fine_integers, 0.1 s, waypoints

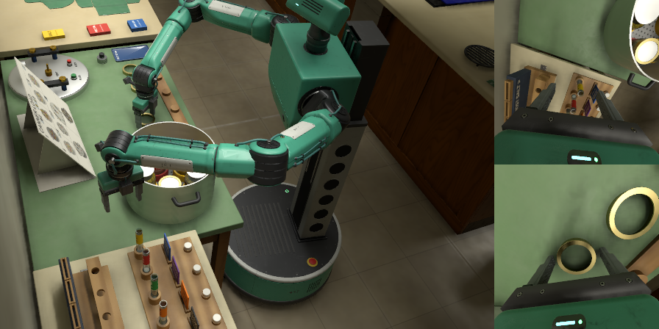R 592 -234 15, 0 0 -100, -59 -81 0, 90. L 703 394 265, 0 -1 -100, -94 -33 1, 82. Base. Camera 698 1337 1392, -24 -66 -71, -97 22 12
59205,-23384,1520,29810,-9794,5,8992,70261,39357,26519,25553,-18160,-12,8163,0,0,0

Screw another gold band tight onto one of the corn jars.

59212,-23385,1537,29776,-9899,7,3287,70275,39323,26569,25554,-18159,-11,8163,-2,2,3
